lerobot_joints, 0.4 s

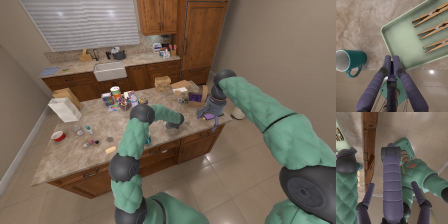R joints -33 23 7 73 -17 88 35, 495 2 452, 0 0 -100, 0 -100 0, 102. L joints 0 30 23 88 -73 50 -63, 606 298 134, 24 47 -85, 90 -44 1, 7. Torso joints 339. Camera 50 35 904, 65 30 -70, 42 -91 0
{"right_j1.pos": -32.6, "right_j2.pos": 23.2, "right_j3.pos": 7.2, "right_j4.pos": 72.5, "right_j5.pos": -16.8, "right_j6.pos": 88.4, "right_j7.pos": 34.8, "right_grip.pos": 100, "left_j1.pos": -0.1, "left_j2.pos": 29.6, "left_j3.pos": 22.9, "left_j4.pos": 87.8, "left_j5.pos": -73.3, "left_j6.pos": 50.1, "left_j7.pos": -62.7, "left_grip.pos": 7, "t1.pos": 338.8}

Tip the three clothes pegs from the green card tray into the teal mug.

{"right_j1.pos": -32.6, "right_j2.pos": 23.2, "right_j3.pos": 7.2, "right_j4.pos": 72.5, "right_j5.pos": -16.9, "right_j6.pos": 88.3, "right_j7.pos": 34.8, "right_grip.pos": 100, "left_j1.pos": -2.9, "left_j2.pos": 24.5, "left_j3.pos": 25.7, "left_j4.pos": 92.9, "left_j5.pos": -65.6, "left_j6.pos": 59.6, "left_j7.pos": -46.2, "left_grip.pos": 0, "t1.pos": 338.7}
